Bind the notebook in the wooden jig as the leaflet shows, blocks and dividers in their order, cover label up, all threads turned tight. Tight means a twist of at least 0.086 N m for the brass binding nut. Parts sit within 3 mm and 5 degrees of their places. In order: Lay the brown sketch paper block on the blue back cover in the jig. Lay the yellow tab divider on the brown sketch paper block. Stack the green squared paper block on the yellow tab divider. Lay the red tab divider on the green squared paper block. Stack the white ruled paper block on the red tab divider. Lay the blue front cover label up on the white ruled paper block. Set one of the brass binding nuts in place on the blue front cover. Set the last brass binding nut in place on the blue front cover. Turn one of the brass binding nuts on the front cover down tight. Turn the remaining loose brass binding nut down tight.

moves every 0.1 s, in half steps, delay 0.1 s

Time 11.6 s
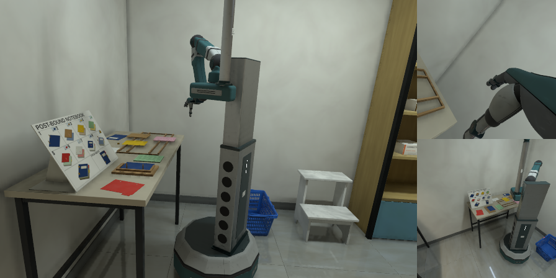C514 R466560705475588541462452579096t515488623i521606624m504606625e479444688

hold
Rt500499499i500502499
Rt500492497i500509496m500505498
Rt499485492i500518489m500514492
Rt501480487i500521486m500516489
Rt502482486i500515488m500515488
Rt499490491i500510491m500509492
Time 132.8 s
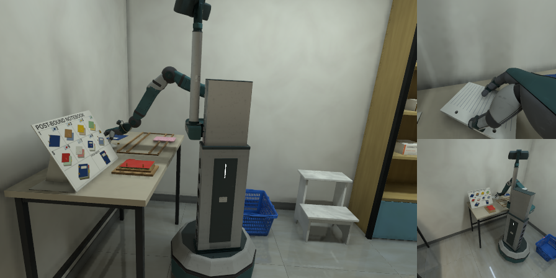C514 R344604617455576454423493563066t516506625i521569624m504605625e444498625

R505480578500512500500t500509500
R506486602500518500500
R511490620500520500500t500508500
R516492629500522500500
R521492627500522500500
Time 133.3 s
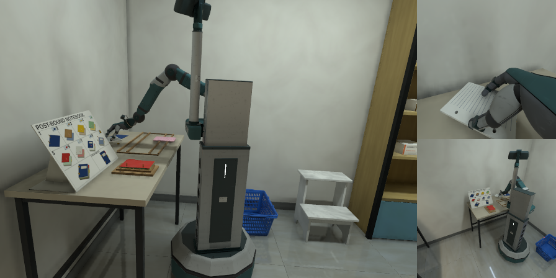C514 R346601644449576461433493574066t516506625i521569624m504605625e447494636

R526492627500522500500
R531492628500522500500
R536492628501522501500
R542492626503522500500
R548492623501520499500
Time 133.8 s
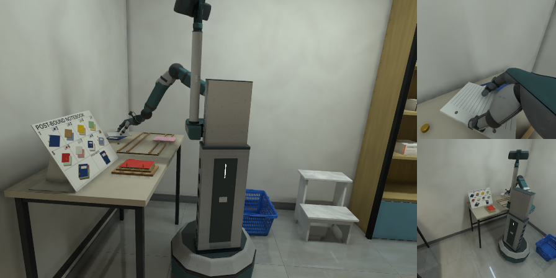C514 R354599676442576471448493585066t516506625i521569624m504604625e451493650

R550492623500522500500
R556492620500522500500
R560492618500522500500
R564490614501522499500
R567492611501520499500
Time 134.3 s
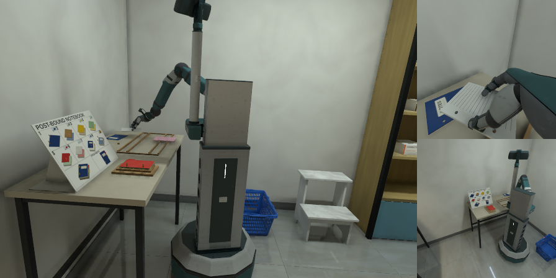C514 R368597706438576483466493594066t516506625i521569624m504604625e459491662

R564492600500520500500
R556494583500516500500
R543494559500512500500
R530496541500508500500
R517498523
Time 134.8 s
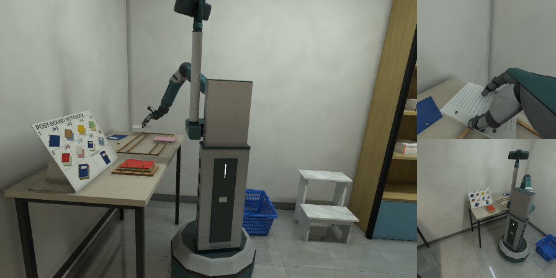C514 R380596725436576491478493597066t516506625i521569624m504604625e465489669

hold
hold
hold
B497500500
B488500500
B476500500
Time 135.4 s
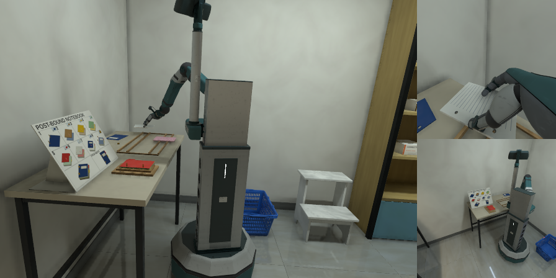C514 R381596726436577491479493597066t516506625i521569624m504604625e465489668

B463500500
B452500500
B443500500
B437500500
B433500500
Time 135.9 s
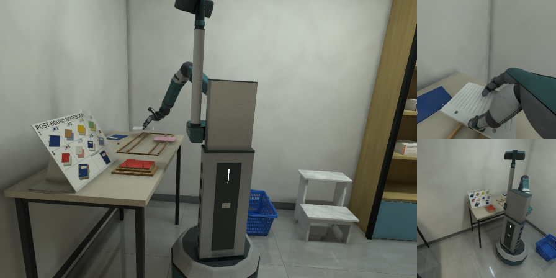C514 R385596703436577491479493597066t516506625i521569624m504604625e470489643

B434500500
B436500500
B442500500
B450500499
R500500500500500500500 B460500499
